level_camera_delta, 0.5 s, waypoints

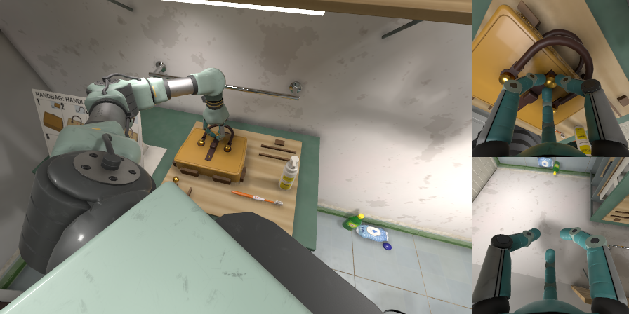R 526 270 62, 31 79 53, -76 -13 63, 38, tips 0 -27 147, 23 13 146, -23 13 146. L -73 602 567, 0 100 0, 49 0 87, 16, tips 0 17 146, 15 -9 147, -8 -12 144. Base. Head 42 53. Camera 695, 0 80 60, 100 0 0

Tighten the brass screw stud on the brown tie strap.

R500500500500500500501t500500500i500500500m501501500 L500502501500521500484t500493498i494502498m498506500 B500500500 E499500
